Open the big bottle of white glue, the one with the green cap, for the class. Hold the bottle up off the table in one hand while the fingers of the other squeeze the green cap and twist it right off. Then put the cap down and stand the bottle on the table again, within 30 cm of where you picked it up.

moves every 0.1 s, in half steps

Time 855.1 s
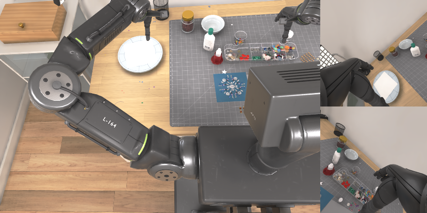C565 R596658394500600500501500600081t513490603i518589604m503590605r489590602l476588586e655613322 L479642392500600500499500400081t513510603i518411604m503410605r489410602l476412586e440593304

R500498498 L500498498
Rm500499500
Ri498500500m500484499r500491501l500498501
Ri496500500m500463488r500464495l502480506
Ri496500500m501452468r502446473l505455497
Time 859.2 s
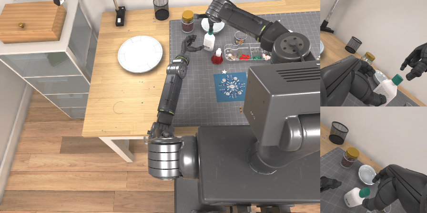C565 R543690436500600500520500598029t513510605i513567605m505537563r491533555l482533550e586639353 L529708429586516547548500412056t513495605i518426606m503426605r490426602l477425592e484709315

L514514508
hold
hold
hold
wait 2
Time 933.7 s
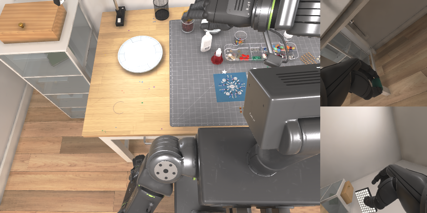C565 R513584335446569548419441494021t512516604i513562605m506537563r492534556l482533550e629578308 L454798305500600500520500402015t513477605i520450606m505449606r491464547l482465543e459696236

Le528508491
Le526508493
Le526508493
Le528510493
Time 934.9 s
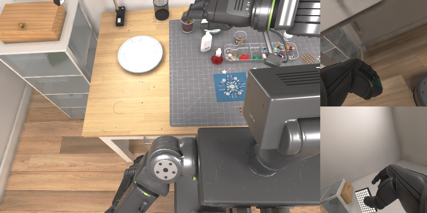C565 R513584335446569548419441494021t512516604i513562605m506537563r492534556l482533550e629578308 L461792303531595490522483404015t513477605i520450606m505449606r491464547l482465543e448689238

L536458487485494456500
L538456485485494456500
L535452483485494456500
L523448477485492458500
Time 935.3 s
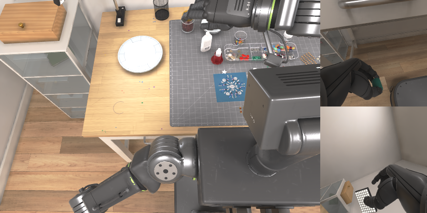C565 R513584335446569549419441494021t512516604i513562605m506537563r492534556l482533550e629578308 L470785301555582485519470406015t513477605i520450606m505449606r491464547l482465543e429678256

L515440474485492458500
L521434477487494456500
L529432479487494454500
L531430479489494454500
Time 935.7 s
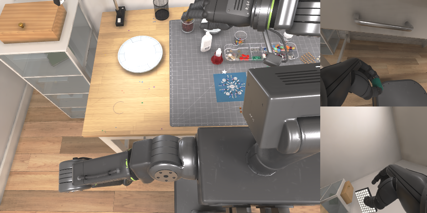C565 R513585336446569548419441494021t512516604i513562605m506537563r492534556l482533550e629578308 L473774297575564483514459410015t513477605i520450606m505449606r491464547l482465543e422668273

L533428481489494454500
L530424485491494454500
L530422487493494454500
L528418489495494452500
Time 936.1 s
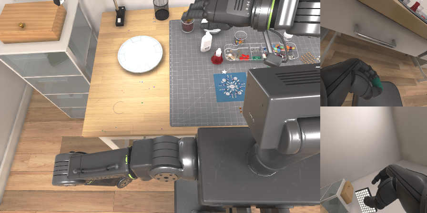C565 R513585336446569548419441495021t512516604i513562605m506537563r492534556l482533550e629578308 L479761295590541483506452413015t513477605i520450606m505449606r491464547l482465543e420663276

L528416489495494452500
L528414491497492452500
L528412493497492454500
L528408497499492454500
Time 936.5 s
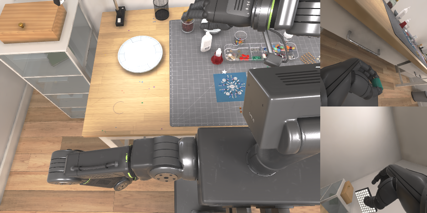C565 R513585336446569548419441494021t512516604i513562605m506537563r492534556l482533550e629578308 L484745294598515488497449414015t513477605i520450606m505449606r491464547l482465543e419659277

L526404499501494452500
L526402501503494452500
L528402503505494452500
L530398507505494452500
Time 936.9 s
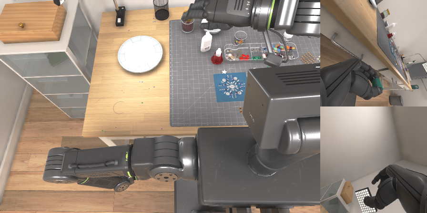C565 R513585336446569548419441494021t512516604i513562605m506537563r492534556l482533550e629578308 L488728294599488492487453413015t513477605i520450606m505449606r491464547l482465543e418655278

L532396511509496454500
L537392521513498454500
L543390531517500457500
L549394548523502465500
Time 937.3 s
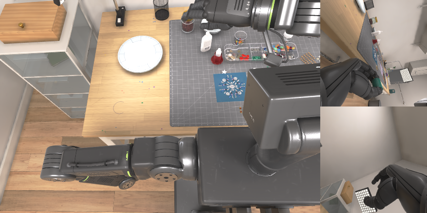C565 R513585335446569548419441494021t512516604i513562605m506537563r492534556l482533550e629578308 L494709298593464492478464409015t513477605i520450606m505449606r491464547l482465543e418653279

L554404566527502477500
L557424586530502493500
L559442600530500507500
L555460612527498519500
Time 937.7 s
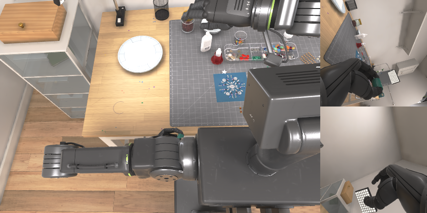C565 R513584336446569548419441495021t512516604i513562605m506537563r492534556l482533550e629578308 L503695312590459485475481405015t513477605i520450606m505449606r491464547l482465543e418653281

L550472618523496529500
L542482621519492535500
L536486623517490539500
L530490621513488542500
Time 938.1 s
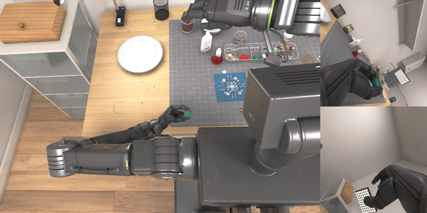C565 R513585336446569548419441495021t512516604i513562605m506537563r492534556l482533550e629578308 L511692333596478483480489403015t513477605i520450606m505449606r491464547l482465543e418656284

L526490617513488544500
L521492611511488544500t501489497m500505498
L517494605509490544500
L513498594509490546500
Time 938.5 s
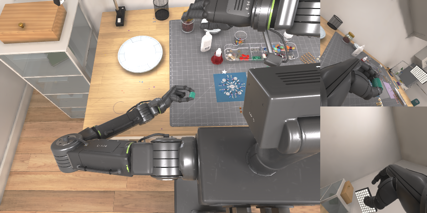C565 R513584336446569548419441495021t512516604i513562605m506537563r492534556l482533550e629578308 L515692353599504488488492401015t513477605i520450606m505449606r491464547l482465543e420661289

L511500584509492546500
L512506572511494546500
L512510560511498544500
L513520544513502544500
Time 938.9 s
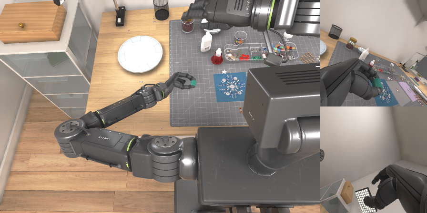C565 R513585336446569548419441495021t512516604i513562605m506537563r492534556l482533550e629578308 L518694367595531491493495400015t512477605i520450606m505449606r491464547l482465543e422657301

L515528532515504544500
L515534524515506544500
L519538517517510545500
L520540515515512544500
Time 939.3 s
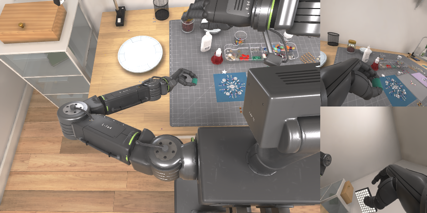C565 R513584336446569548419441495021t512516604i513562605m506537563r492534556l482533550e629578308 L520701372583555492489501401015t512477605i520450606m505449606r491464547l482465543e425650312

L520542515515512542500
L517538517513512542500
L515534518511510544500
L511528520509510544500
